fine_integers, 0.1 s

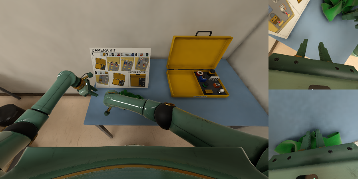R 419 92 14, 27 -12 -96, 42 91 0, 15. L 485 269 82, 14 -39 -91, -94 -34 0, 34. Base. Head 0 56. Camera 109 1 676, 56 0 -83, 0 -100 0
41939,9219,1441,6166,27810,-925,1537,48550,26911,8157,23307,-16376,5133,3418,0,0,0,8,9757

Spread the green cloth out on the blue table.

41966,9207,1299,6178,27805,-947,739,48567,26902,8158,23310,-16377,5129,3418,5,-4,-1,6,9756
